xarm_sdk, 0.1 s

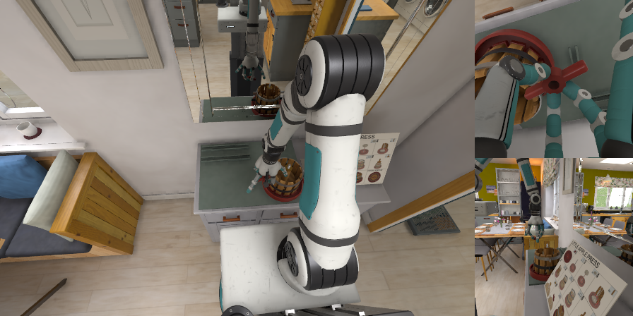R 433 14 211, 0 0 -100, 94 33 0, 20, tips 0 -20 146, 100 -32 140, 10 14 146, -10 13 146, -90 -29 145. Base. Camera 12 181 1017, 55 -5 -83, -9 -100 0
arm.set_servo_cartesian([432.6, 13.9, 210.6, 179.7, -0.2, 109.5])
arm.set_gripper_position(105)
arm.move_thumb(0.0, -19.8, 145.8)
arm.move_index(100.0, -32.3, 140.0)
arm.move_middle(9.6, 14.4, 146.4)
arm.move_ring(-9.7, 13.1, 145.9)
arm.move_little(-90.4, -29.1, 144.6)
base.move(0.0, 0.0, 0.0)

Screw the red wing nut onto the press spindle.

arm.set_servo_cartesian([444.3, -11.1, 222.0, 179.9, 0.0, 131.1])
arm.set_gripper_position(24)
arm.move_thumb(0.0, 6.3, 128.8)
arm.move_index(99.8, -32.2, 140.4)
arm.move_middle(-3.5, -7.6, 130.4)
arm.move_ring(4.9, -5.7, 131.0)
arm.move_little(-89.9, -28.8, 144.8)
base.move(0.0, 0.1, 0.0)
